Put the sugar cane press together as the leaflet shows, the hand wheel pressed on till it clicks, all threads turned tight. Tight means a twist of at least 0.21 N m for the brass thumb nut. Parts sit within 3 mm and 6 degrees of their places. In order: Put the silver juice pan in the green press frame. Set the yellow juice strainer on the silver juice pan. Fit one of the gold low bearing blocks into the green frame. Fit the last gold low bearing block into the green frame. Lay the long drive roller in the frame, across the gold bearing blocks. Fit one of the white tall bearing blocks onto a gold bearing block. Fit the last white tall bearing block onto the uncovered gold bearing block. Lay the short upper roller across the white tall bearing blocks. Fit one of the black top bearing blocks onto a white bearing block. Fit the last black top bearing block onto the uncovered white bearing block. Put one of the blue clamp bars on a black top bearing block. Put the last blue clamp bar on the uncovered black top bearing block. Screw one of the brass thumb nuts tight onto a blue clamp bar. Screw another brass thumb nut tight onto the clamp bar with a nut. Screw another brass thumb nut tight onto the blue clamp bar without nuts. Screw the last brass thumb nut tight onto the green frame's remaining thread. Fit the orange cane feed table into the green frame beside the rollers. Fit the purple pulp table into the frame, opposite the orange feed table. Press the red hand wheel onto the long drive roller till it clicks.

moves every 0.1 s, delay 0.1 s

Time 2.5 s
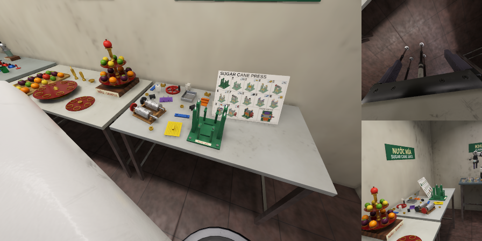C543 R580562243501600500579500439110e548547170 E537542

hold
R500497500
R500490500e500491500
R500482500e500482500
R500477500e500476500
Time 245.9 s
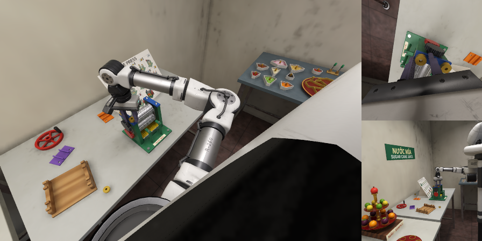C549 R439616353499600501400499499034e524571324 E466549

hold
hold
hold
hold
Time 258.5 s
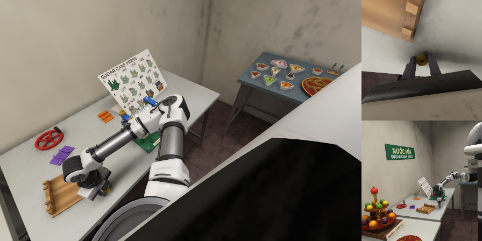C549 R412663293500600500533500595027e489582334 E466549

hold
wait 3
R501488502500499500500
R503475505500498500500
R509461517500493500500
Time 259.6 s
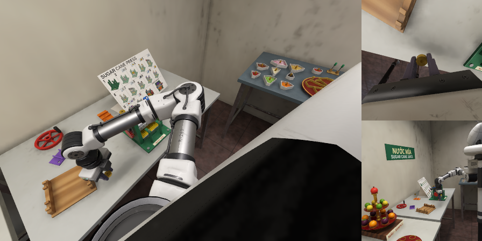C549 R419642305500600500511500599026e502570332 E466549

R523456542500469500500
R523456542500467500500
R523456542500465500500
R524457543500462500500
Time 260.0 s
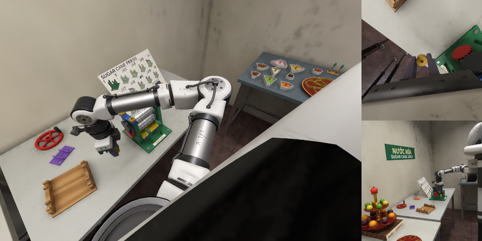C549 R428624322500600500468500595026e517561327 E466549

R525460544500460500500e520493489
R527468547500456500500e516498491
R528477551500452500500e514503493
R530487555500450500500e510509496
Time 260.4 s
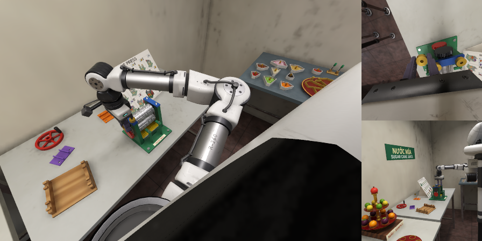C549 R439609341500600500421500561026e527559322 E466549

R531495556500450500500e507511498
R532502556500453500500e506514499
R532506556500456500500e503512500
R529507553500463500500e500509501
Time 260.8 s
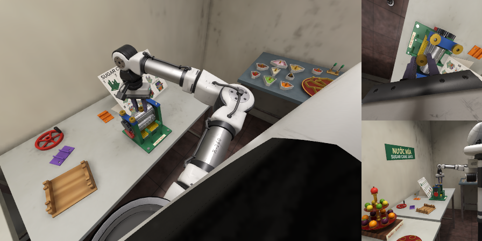C549 R452607363500600499400500499026e530564320 E466549

R525507547501471500500e496506503
R518505535501480500500e494504504
R512504523501488500500e497503502
R506502511
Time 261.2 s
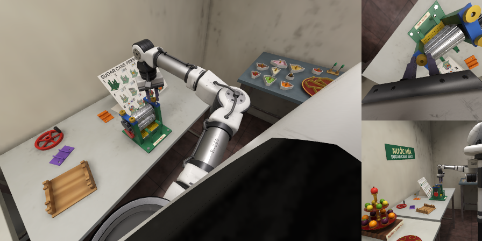C549 R462609380500600500407500463026e529566321 E466549

hold
hold
hold
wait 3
R500505501
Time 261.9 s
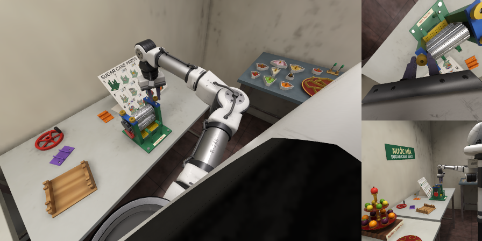C549 R463610382500600500408500461026e529567322 E466549

R500510502501499501500
R500512501
R500509500
R500507500
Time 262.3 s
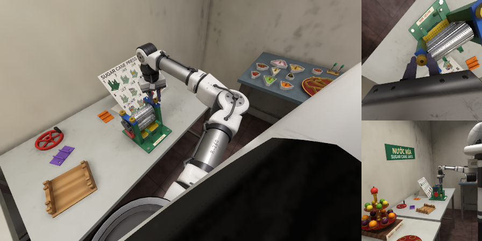C549 R463613383499600501408500460026e529569321 E466549

R500506500
hold
hold
R499501501500524500500e501497499
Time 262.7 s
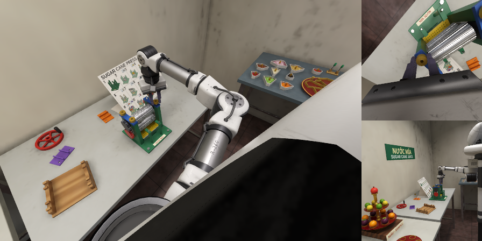C549 R463615382499600501408500460026e530570322 E466549

R499501501500549500500
R499501501500562500500e499496500
R499501501500563500500
R499501501500563500500e501497499
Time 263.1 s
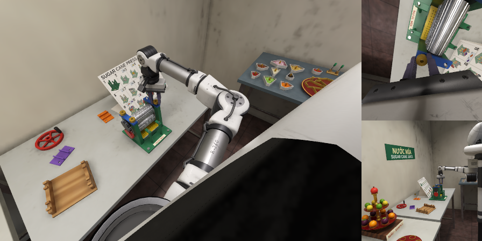C549 R463614383499600501403499523026e530569322 E466549

R499501500500563500500
R499501500500562500500e501496499
R500501500500562500500
R500501500500563500500e499496500
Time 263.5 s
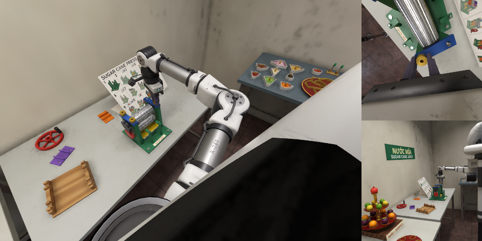C549 R463615383499600501455498589026e530569321 E466549

R500501500500563500500
R500501500500563500500e500494499
R500501500500562500500
R500501500500562500500e501495499
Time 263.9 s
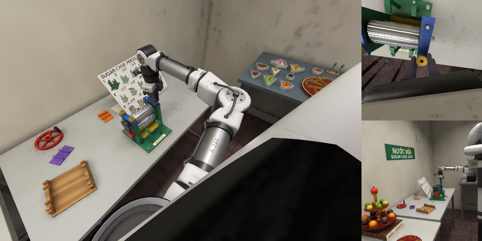C549 R463614383499600501540499592026e530566321 E466549

R499501500500562500500
R499501500500562500500e500494499
R499501500500562500500
R499501500500562500500e500494499
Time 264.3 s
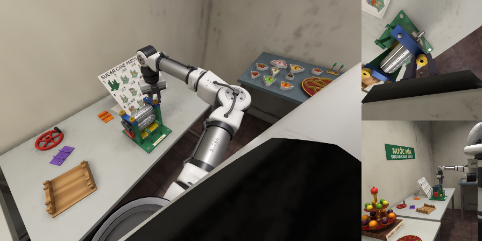C549 R463615383499600501596500529026e529565321 E466549

R499501500500562500500
R499501500500562500500e500494499
R499501500500562500500
R499501500500562500500e499491499
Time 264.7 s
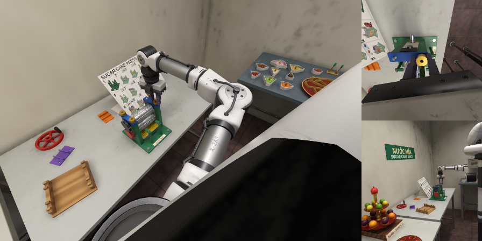C549 R463615383499600501584501445026e529563321 E466549

R499501500500562500500
R499501500500563500500e499492499
R499501500500559500500
R499501501500538500500
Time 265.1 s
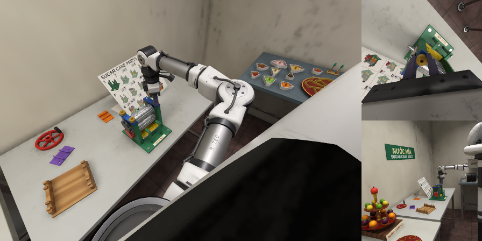C549 R463615383499600501512501401026e529560320 E466549

R499501501500515500500
hold
hold
R499501501500500500510
R499501501500500500508
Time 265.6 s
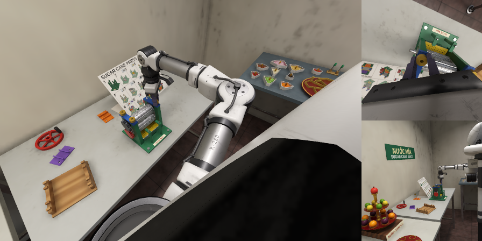C549 R463615383499600501488501401026e529559320 E466549

hold
hold
R500500500500495500500
R500499499500475500500e500500500
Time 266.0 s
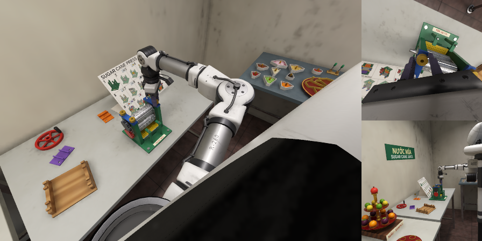C549 R463615383499600501489501401034e529559320 E466549

R499500499500453500500
R499500500500441500500e500505501
R500500500500438500500
R500499500500438500500e501505500
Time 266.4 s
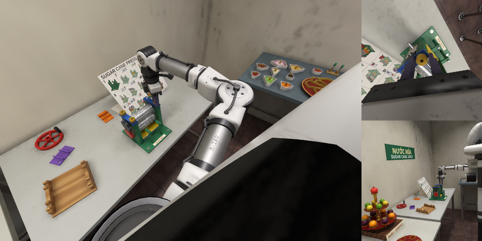C549 R463615383499600501551501414034e529561320 E466549

R500500500500438500500
R500500500500438500500e500505501
R500500500500438500500
R500500500500438500500e500505501
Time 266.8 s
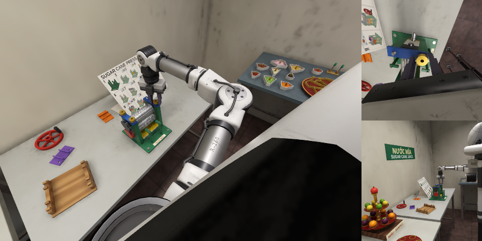C549 R463615383499600501599501483034e530564321 E466549

R500501500500438500500
R500500500500438500500e499503501
R500500500500438500500
R500500500500438500500e500501500
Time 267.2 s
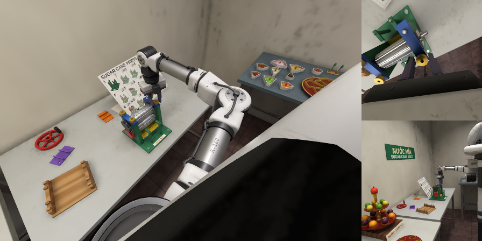C549 R463615383499600501576500565034e530566321 E466549

R500500500500438500500
R500500500500438500500
R500501500500438500500e499503501
R500500500501438500500
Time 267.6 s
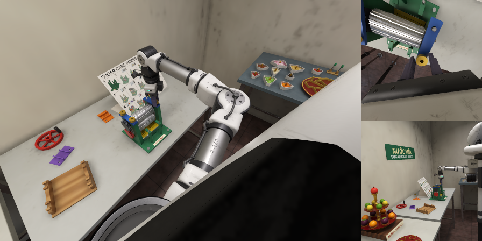C549 R463615383499600501500499600034e530568321 E466549

R500499500501438500500e499501501
R500500500500438500500
R500500500500438500500e499502501
R500501500500437500500
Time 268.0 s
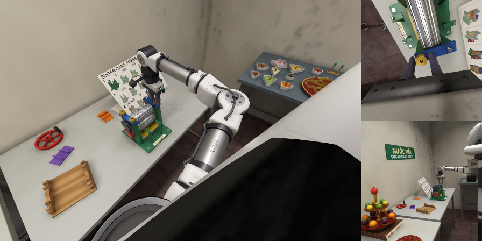C549 R463615383499600501423498564034e530568321 E466549

R500500500500437500500e500501500
R500500500500438500500
R500500500500442500466e500501500
R500501500500462500500
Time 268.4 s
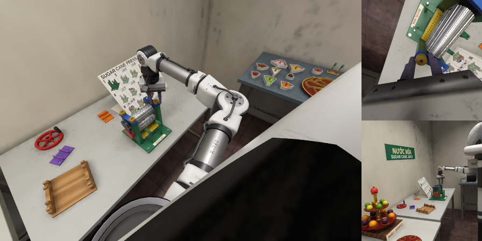C549 R463615383499600501402499482034e529570322 E466549

hold
hold
R500499500500500500500
hold
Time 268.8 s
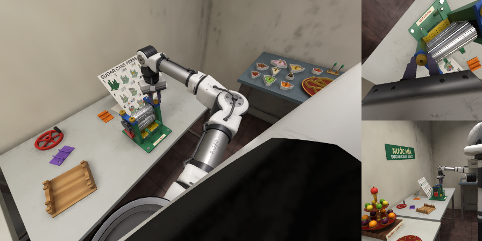C549 R463615383499600501408500460026e529570322 E466549

R499499500500504500500
R499500500500524500500
R499500500500546500500e501497499
R499500500500559500500
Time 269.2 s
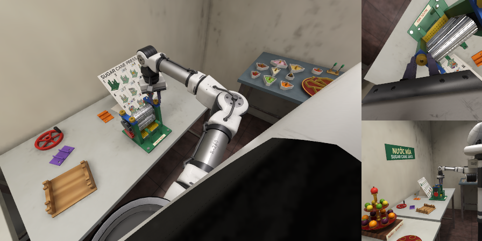C549 R463615383499600501402499480026e529570322 E466549

R499500500500563500500e501497499
R499499500500563500500
R499499500500563500500e502495498
R499499500500562500500
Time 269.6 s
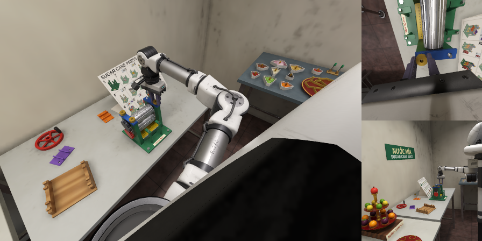C549 R463616383499600501421499562026e529570321 E466549

R499499500500562500500e499494500
R499499500500563500500
R499499500500563500500e499494500
R499499500500563500500
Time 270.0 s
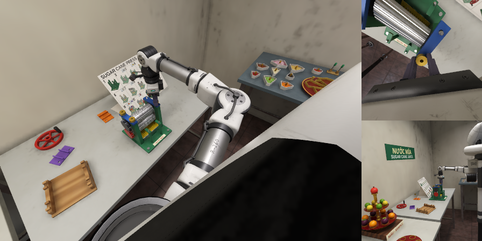C549 R463615383499600501497499600026e530568321 E466549

R499499500500562500500e498495501
R499499500500562500500
R499499500500563500500e499494500
R499499501500563500500
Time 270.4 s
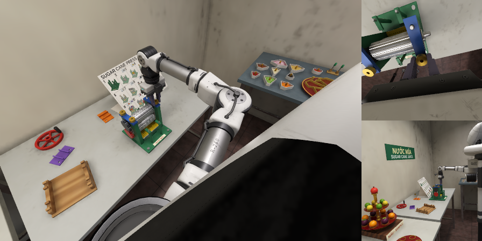C549 R463615382499600501574500567026e530566321 E466549

R499499501500563500500e499494500
R499499501500562500500
R499499501500562500500e499491499
R499499501500562500500
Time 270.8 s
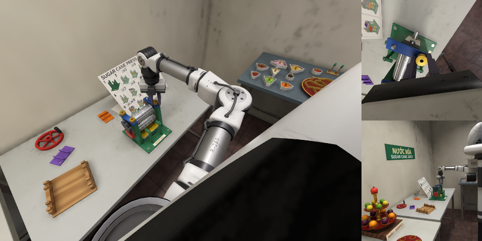C549 R463616382499600501599501486026e530565321 E466549

R500499501500563500500e499492499
R500499501500563500500
R500499501500562500500e499492499
R500499501500562500500
